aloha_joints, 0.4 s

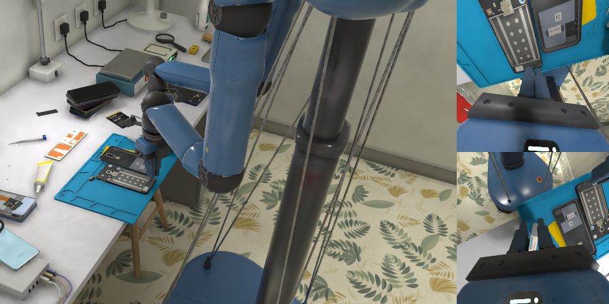R joints 1 -1 89 20 -108 14, 349 -146 44, -34 33 -88, 25 93 26, 22. L joints -40 -9 103 0 -94 -167, 310 25 51, 0 0 -100, -45 -89 0, 6. Torso joints 740. Base. Camera -130 1092 989, 17 -79 -59, -94 -30 13
[-0.693, -0.157, 1.794, -0.003, -1.638, -2.919, 0.07, 0.014, -0.023, 1.552, 0.354, -1.882, 0.242, 0.23, 0.740, 0.000, 0.000, 0.000]

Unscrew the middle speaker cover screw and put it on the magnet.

[-0.693, -0.157, 1.785, -0.003, -1.629, -2.917, 0.00, 0.014, -0.023, 1.552, 0.354, -1.882, 0.242, 0.23, 0.740, 0.000, 0.000, 0.000]
